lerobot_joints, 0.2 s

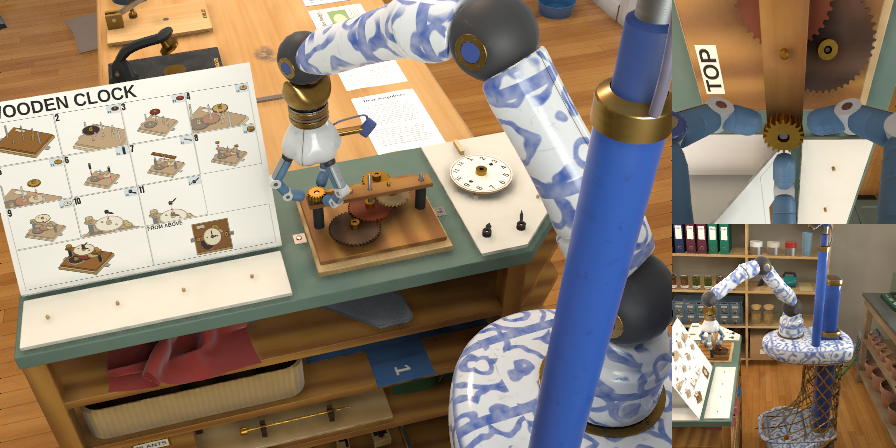R joints -29 33 2 86 -2 61 -114, 503 258 996, 0 -1 -100, -83 56 -1, 38, tips 0 -27 132, 23 14 133, -23 13 132. Torso joints 548. Base. Camera -460 483 1788, 73 -19 -65, -29 -95 -5
{"j1.pos": -29.2, "j2.pos": 32.7, "j3.pos": 2.1, "j4.pos": 86.4, "j5.pos": -2.2, "j6.pos": 61.2, "j7.pos": -114.2, "grip.pos": 26, "thumb_x.pos": 0.0, "thumb_y.pos": -26.8, "thumb_z.pos": 132.2, "index_x.pos": 23.3, "index_y.pos": 13.8, "index_z.pos": 132.8, "middle_x.pos": -22.8, "middle_y.pos": 13.4, "middle_z.pos": 132.0, "t1.pos": 548.5, "forward.pos": 0.0, "left.pos": 0.0, "turn_left.pos": 0.0}

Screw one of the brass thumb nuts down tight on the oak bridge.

{"j1.pos": -25.2, "j2.pos": 33.0, "j3.pos": 7.6, "j4.pos": 86.1, "j5.pos": -5.4, "j6.pos": 61.5, "j7.pos": -140.9, "grip.pos": 27, "thumb_x.pos": 0.0, "thumb_y.pos": -26.9, "thumb_z.pos": 132.0, "index_x.pos": 23.1, "index_y.pos": 13.8, "index_z.pos": 132.9, "middle_x.pos": -22.7, "middle_y.pos": 13.3, "middle_z.pos": 131.9, "t1.pos": 548.6, "forward.pos": 0.0, "left.pos": 0.0, "turn_left.pos": 0.0}
